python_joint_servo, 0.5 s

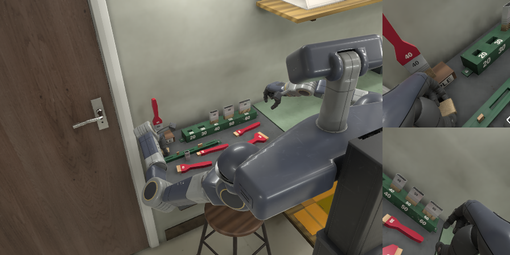R joints 64 77 -84 108 44 -58 45, 566 -240 162, 29 2 -96, 95 9 30, 16, tips 15 25 124, 15 68 125, 6 44 74, -10 40 66, -21 39 60. L joints 34 61 -59 50 70 -58 -10, 671 218 16, -7 -25 -97, -96 28 0, 15, tips 15 -26 125, 15 -69 126, 7 -43 74, -10 -40 66, -21 -39 59. Torso joints 521. Base. Camera -401 527 959, 74 -30 -60, -42 -90 -7
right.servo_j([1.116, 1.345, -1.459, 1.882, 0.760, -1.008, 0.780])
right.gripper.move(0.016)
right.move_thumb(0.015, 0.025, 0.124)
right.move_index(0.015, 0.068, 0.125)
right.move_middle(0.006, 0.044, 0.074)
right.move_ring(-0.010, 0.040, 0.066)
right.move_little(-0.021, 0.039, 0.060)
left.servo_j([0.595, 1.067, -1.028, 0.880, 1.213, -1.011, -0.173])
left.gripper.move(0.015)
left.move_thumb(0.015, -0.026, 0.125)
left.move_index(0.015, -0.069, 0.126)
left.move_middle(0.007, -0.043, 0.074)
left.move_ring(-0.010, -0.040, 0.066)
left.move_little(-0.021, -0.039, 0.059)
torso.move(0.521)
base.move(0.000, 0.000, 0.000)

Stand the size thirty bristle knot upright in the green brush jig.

right.servo_j([1.117, 1.345, -1.459, 1.884, 0.760, -1.008, 0.781])
right.gripper.move(0.015)
right.move_middle(0.006, 0.044, 0.075)
right.move_ring(-0.010, 0.041, 0.066)
left.servo_j([0.662, 1.066, -1.036, 1.031, 1.177, -1.082, -0.082])
left.gripper.move(0.000)
left.move_thumb(0.016, -0.041, 0.120)
left.move_index(0.017, -0.054, 0.121)
left.move_middle(0.007, -0.043, 0.068)
left.move_ring(-0.010, -0.040, 0.061)
left.move_little(-0.021, -0.039, 0.054)
